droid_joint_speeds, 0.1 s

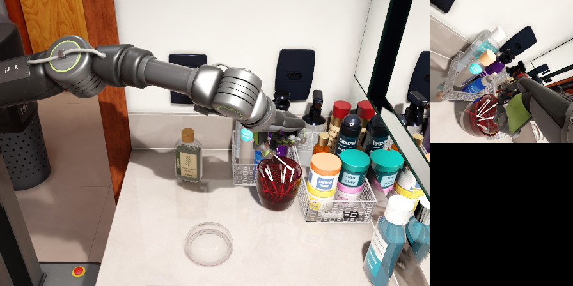R joints 111 -4 -55 36 -89 71 94, 684 -192 127, 19 -6 -98, 64 76 8, 0, tips 19 35 98, 24 50 99, 6 50 71, -12 46 64, -26 44 58. Torso joints 779. Camera 552 -874 630, 1 82 -58, 100 0 1

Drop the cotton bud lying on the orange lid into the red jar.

[-0.04, -0.01, 0.01, 0.01, 0.02, -0.04, -0.02, 1.00, 0.000, 0.000, 0.000, 0.000, 0.000, 0.000, 0.000, 0.000, 0.000, 0.000, 0.000, 0.000, 0.000, 0.000, 0.000, 0.000]
